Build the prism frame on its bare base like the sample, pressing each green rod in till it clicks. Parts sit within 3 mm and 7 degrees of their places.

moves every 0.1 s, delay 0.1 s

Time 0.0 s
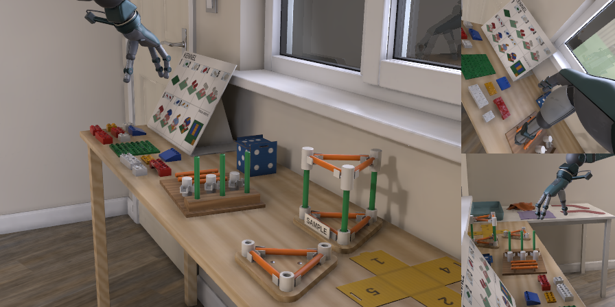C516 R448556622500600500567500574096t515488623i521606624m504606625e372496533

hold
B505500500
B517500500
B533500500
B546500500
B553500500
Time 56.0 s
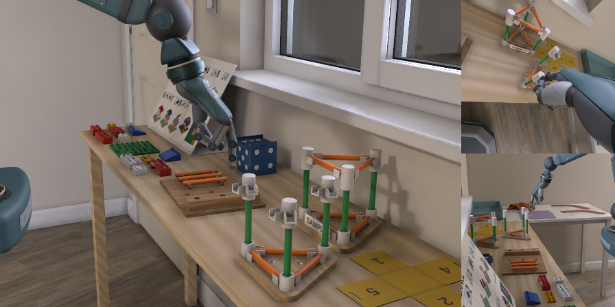C516 R487573499469595505594532485000t532579594i529610621m505540565e393487511

R502518494500501500500
R503511490500502500500
R506505487500503500500
R509501487500503500500
R511500489500502500500
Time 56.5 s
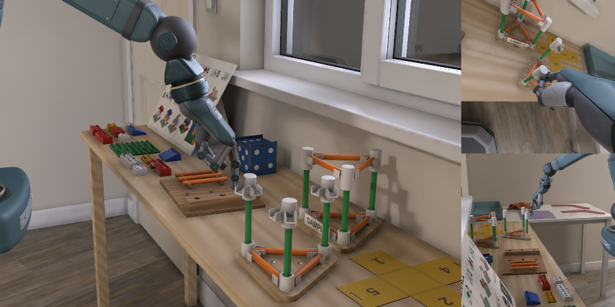C516 R489580496468594506593533483000t532578595i529610621m505540564e398488509

R512500492500501500500
R511500495
R507500497
hold
R499496499
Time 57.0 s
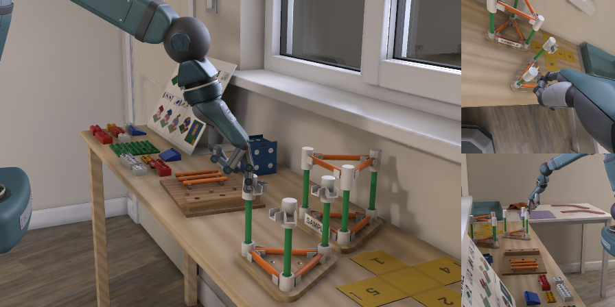C516 R495580492467594507592533481000t532578595i529610621m505540564e403490508

R497488499
R498478497500501500500
R503469493500502500500
R513470484500503500500
R523479472500505500500
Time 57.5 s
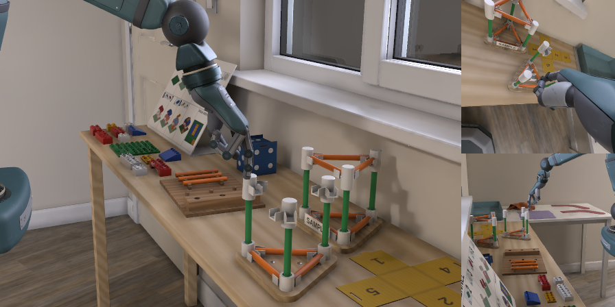C516 R494571490468594507592533479000t532578595i529610621m505540564e400489508

R530491463500506500500
R532499459500507500500
R531506460500506500500
R528511464500505500500
R521514472500503499500
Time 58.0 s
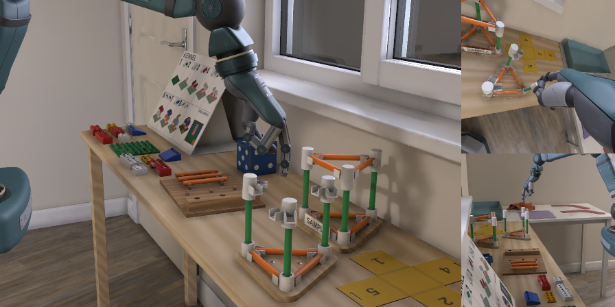C516 R510567473468594511589533470000t532578595i529610621m505540564e416495500

R512513483499502499500
R505509493
R501504498
hold
R499500500500500500500
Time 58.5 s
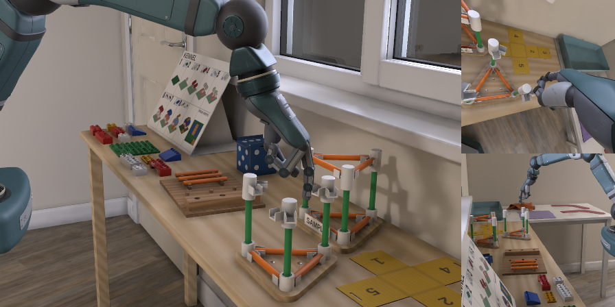C516 R516572465469594512588533466000t532578595i529610621m505540564e423500496

R500500500
R500505500
R500514500
R498519500
R494517498500501500500
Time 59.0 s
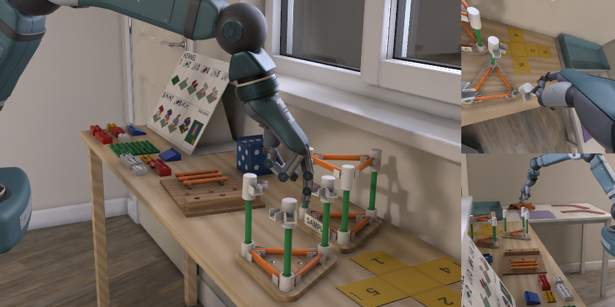C516 R516575465469594512588533466000t532578595i529610621m505540564e424501496

R490511497
R487505496500502500500
R485501498
R484500501500501500500
R485499504
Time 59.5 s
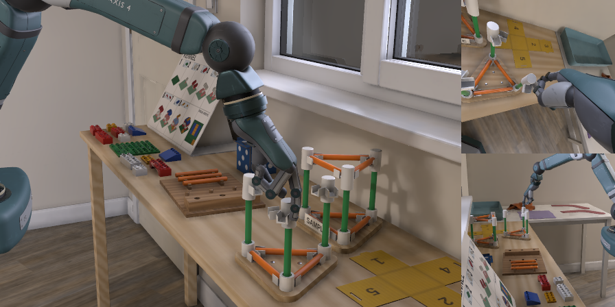C516 R511580463469594512587533464000t532578595i529610621m505540564e421499496

R486500507
R488500510500499500500
R491499512500498500500
R495499514500497500500
R498500515500497500500
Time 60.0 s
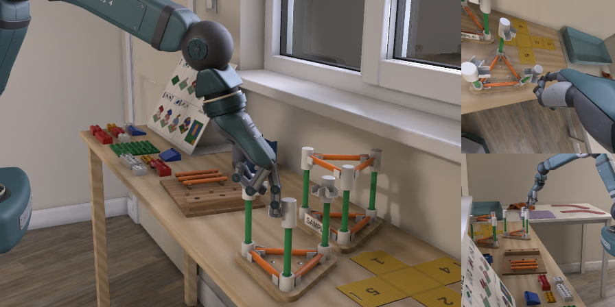C516 R504580467470595512588533465000t532578595i529610621m505540564e414495499

R501500514500497500500
R503500512
R504500507500499500500
R502500503
R500496501
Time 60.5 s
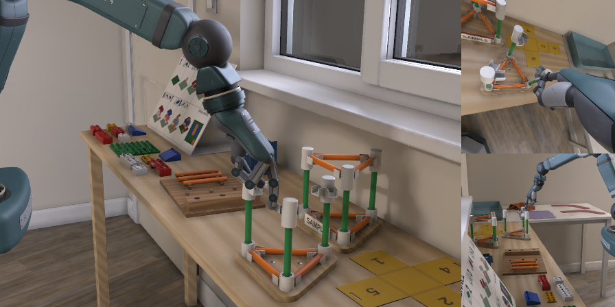C516 R504580474469595511589532469000t532578595i529610621m505540564e413494501

R497488499
R500478500
R508469504500499500500
R521470511500496501500
R535480519500494501500
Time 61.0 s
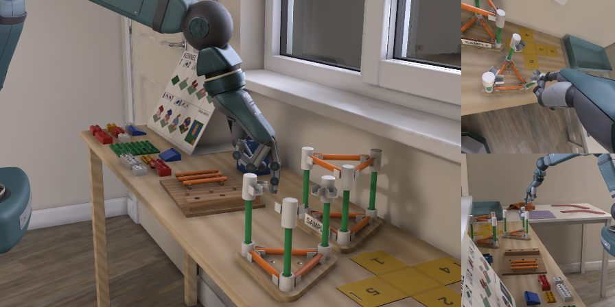C516 R505571474470595510590532470000t532578595i529610621m505540564e412493502

R545491523500493500500
R548500525500493500500
R546507525500494500500
R542512524500494500500
R532513519500496499500
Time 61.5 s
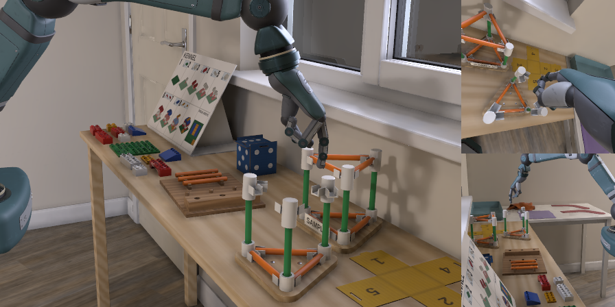C516 R527567486467594507592533481000t532578595i529610621m505540564e430503502

R519513511500498499500
R508509505
R503504502
hold
hold
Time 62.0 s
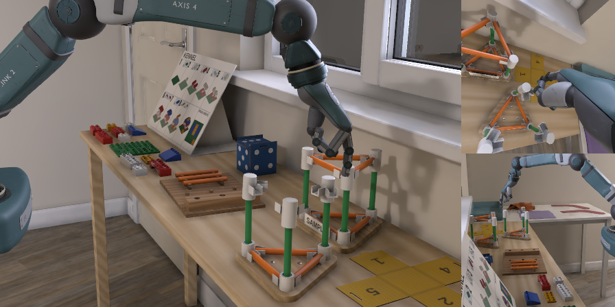C516 R537572491467594505593533485000t532578595i529610621m505540564e438511503

hold
R499510500
R498519500
R496519498
R493514496
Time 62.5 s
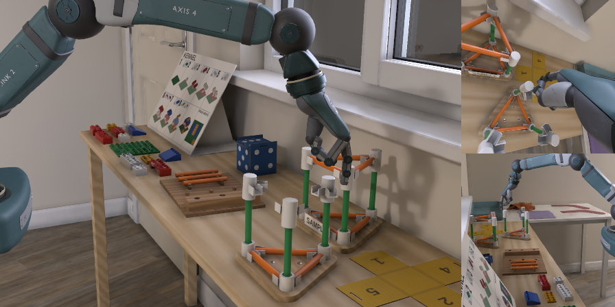C516 R536577491468594505593533485000t532578595i529610621m505540564e438510503

R489507494500501499500
R487503494500502500500
R487500497
R490500499
hold
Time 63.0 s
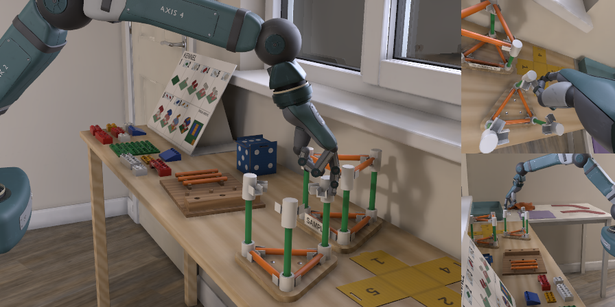C516 R530580489468595506593533483000t532578595i529610621m505540564e434507503

R499499499
R502495499
R503490498
R503484499
R501481500
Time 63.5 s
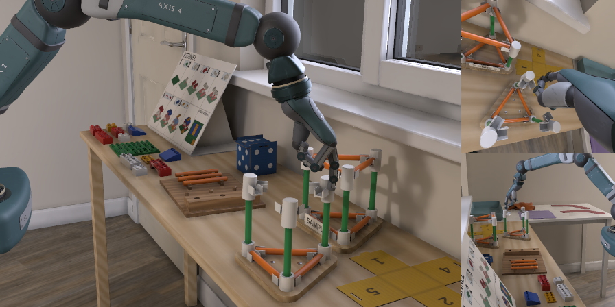C516 R530577488468594506593533483000t532578595i529610621m505540564e433506503

R500483500
R500488500
R500494500
hold
hold
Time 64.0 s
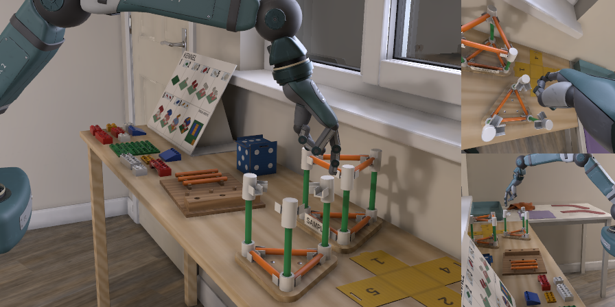C516 R531571488468594506593533483000t532578595i529610621m505540564e433506503

hold
Rt500498502i499500500
Rt499484516i496499501m500500501
Rt494457530i491498502m500501505
Rt489431529i491496502m501501506
Rt486427514i492496501m501502508
Rt487447501i494497501m501503506
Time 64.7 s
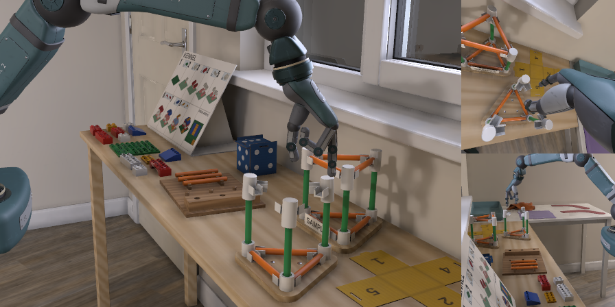C516 R531571488468594506593533483031t526529627i520607623m506541569e433506503

Rt492471495m500502504
hold
hold
R497498510499496500500t500509501i500490502
R492497523498490501500t500517502i500489502
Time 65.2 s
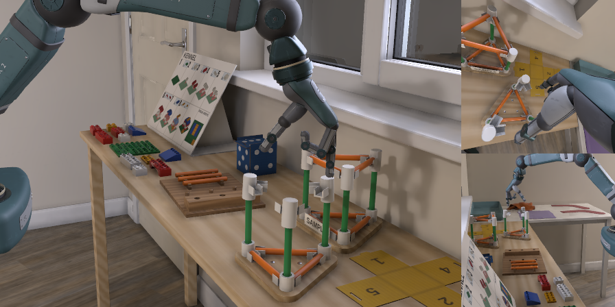C516 R530571489468594505593533484071t515488623i515605624m506543574e433506503

R487497536497484503500t500516501i500485501
R484500545497480504500t500512500i500488500
R482502550497478504500t500510500i500490500
R481504551497477504500t500513500i500489500
R482506551497476504500t500513500i500489500
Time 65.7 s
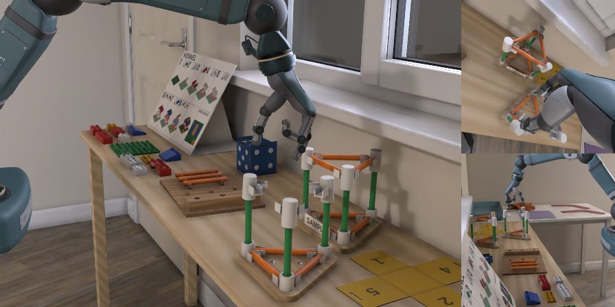C516 R522570510464593489592537514040t516509625i515585626m506543574e428501510

R482507551497476504500i500489500
R481508551497476503500t500501500i500497500
R481509550497476503500t500505499i500493499m500500498
R481509550497476503500t500498500i500498500m500501500
R481510551497476503500t500503499i500494499m500500499
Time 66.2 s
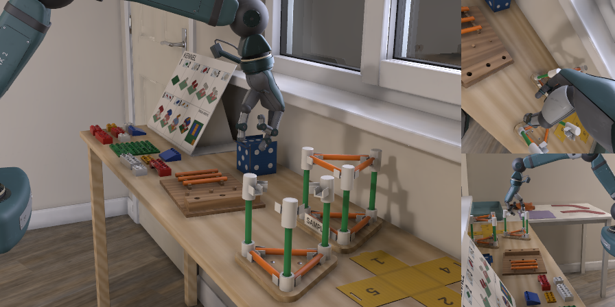C516 R512575535469589467574545550023t516520624i515573625m506543573e423499519

R481511551497476503500t500499500i500501500m500500501
R480512550497475503500t500504500i500496500
R480512549497475503500t499500500i500502500m500500501
R480512549497475502500
R480512549497475502500
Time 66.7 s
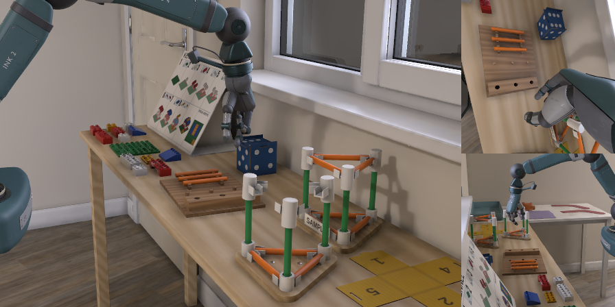C516 R501581563486585449538552576021t515522624i516571625m506543574e422500531

R480513548497476502500
R480513548497476502500
R480514547497475502500
R480515547497476502500
R480515546497476502500
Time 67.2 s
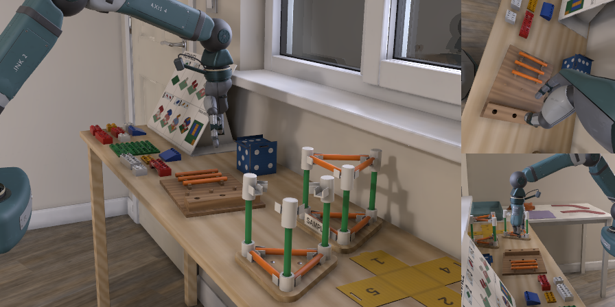C516 R492588586506582443502557582022t515521624i515573625m506543574e422503541

R480516546497476502500
R480516544498477502500
R482517541498479502500
R485516535498482502500
R490514524499487501500
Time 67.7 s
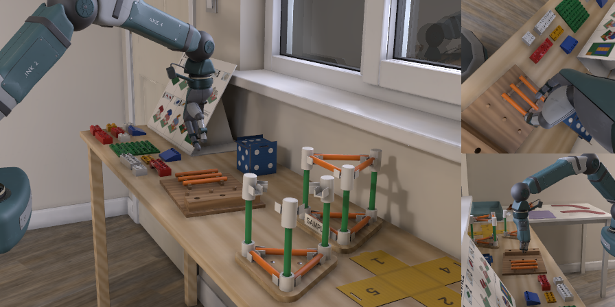C516 R482596609526580446467560573022t515521624i515573625m506543574e422511555

R494510514500492500500
R498505505500496500500
hold
R500500500
hold
